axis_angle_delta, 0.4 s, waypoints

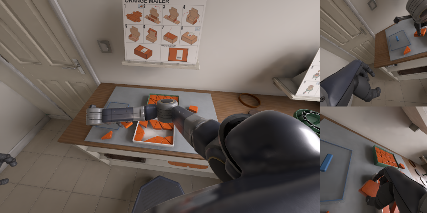R 512 -7 97, 0 0 -100, 45 -89 0, 28, tips 15 17 124, 15 76 125, 6 44 64, -10 41 57, -22 41 51. L 382 381 264, 0 0 -100, -99 17 0, 21, tips 15 -22 124, 15 -72 125, 6 -43 74, -10 -40 66, -21 -39 59. Base. Head -27 50. Camera 102 -33 670, 57 -30 -77, -46 -89 0

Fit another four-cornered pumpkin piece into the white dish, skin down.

right position: 1.1 -0.8 0.2; rotation: -0.02 0.03 1.00 6.7; gripper: 1.3; thumb: 0.1 1.3 -0.2; index: 0.1 -1.1 -0.2; middle: 0.0 0.1 -0.1; ring: -0.1 0.1 -0.1; little: 0.0 0.0 0.0
left position: 0.0 0.0 0.0; rotation: 0.98 -0.17 0.03 0.1; gripper: 2.1; thumb: 0.0 0.0 0.0; index: 0.0 0.1 0.0; middle: 0.0 0.0 0.0; ring: 0.0 0.0 0.0; little: 0.0 0.0 0.0
base: 0.0 0.0 0.0
